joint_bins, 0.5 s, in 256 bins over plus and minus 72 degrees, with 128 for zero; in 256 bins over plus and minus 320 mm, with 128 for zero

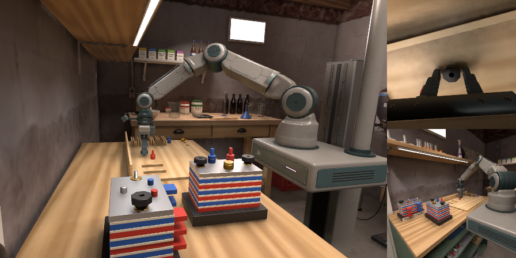R joints 50 60 32 78 -36 52 -1, 587 -317 889, 0 0 -100, -14 -99 0, 42. Torso joints 590. Base. Camera 680 756 1180, -28 -95 -17, -96 27 4

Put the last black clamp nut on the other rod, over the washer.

128 127 129 128 128 129 127 42 128 128 128 128
